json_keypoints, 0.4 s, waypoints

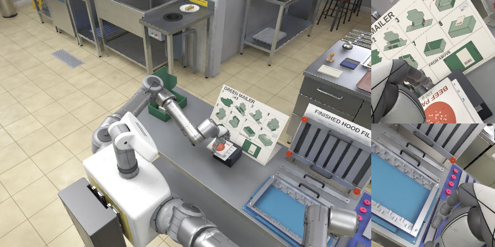R 470 -565 222, -21 0 -98, 98 0 -21, 11, tips 16 31 122, 18 70 124, 7 47 80, -11 43 71. L 616 43 139, 2 2 -100, -99 -12 -2, 95, tips 9 7 133, 25 -104 136, 7 -104 135, -11 -105 131. Base. Camera -224 -568 1245, 51 53 -68, 72 -70 -1
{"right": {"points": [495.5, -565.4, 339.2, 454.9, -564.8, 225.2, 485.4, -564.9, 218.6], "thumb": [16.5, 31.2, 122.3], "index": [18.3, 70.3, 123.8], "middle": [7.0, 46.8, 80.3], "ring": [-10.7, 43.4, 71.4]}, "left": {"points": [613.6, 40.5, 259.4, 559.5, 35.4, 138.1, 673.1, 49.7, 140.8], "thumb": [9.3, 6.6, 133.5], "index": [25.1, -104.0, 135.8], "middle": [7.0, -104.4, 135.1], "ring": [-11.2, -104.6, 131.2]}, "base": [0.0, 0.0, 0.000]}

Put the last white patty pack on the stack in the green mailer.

{"right": {"points": [495.2, -565.0, 339.4, 454.6, -564.5, 225.4, 485.1, -564.6, 218.8], "thumb": [16.5, 30.7, 122.9], "middle": [7.0, 46.8, 80.9], "ring": [-10.7, 43.6, 71.9]}, "left": {"points": [603.1, 163.6, 257.4, 556.1, 158.0, 136.4, 654.3, 175.1, 138.5], "thumb": [6.8, -9.4, 135.5], "index": [24.0, -96.0, 136.9], "middle": [6.8, -99.4, 135.1], "ring": [-11.2, -100.6, 132.2]}, "base": [0.2, -0.2, 0.000]}
